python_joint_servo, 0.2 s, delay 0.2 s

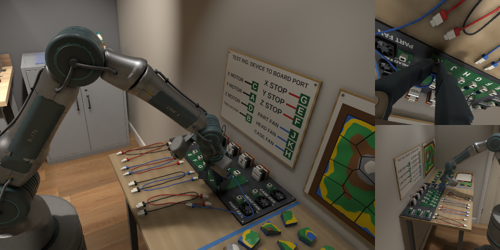R joints -10 27 104 15 31 -36, 620 141 38, 28 19 -94, -56 83 0, 10. Torso joints 70. Base. Camera 431 -500 628, 9 87 -49, 100 -8 5
arm.servo_j([-0.180, 0.471, 1.817, 0.262, 0.550, -0.621])
arm.gripper.move(0.010)
torso.move(0.070)
base.move(0.000, 0.000, 0.000)

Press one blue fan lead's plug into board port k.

arm.servo_j([-0.179, 0.466, 1.835, 0.317, 0.495, -0.673])
arm.gripper.move(0.000)
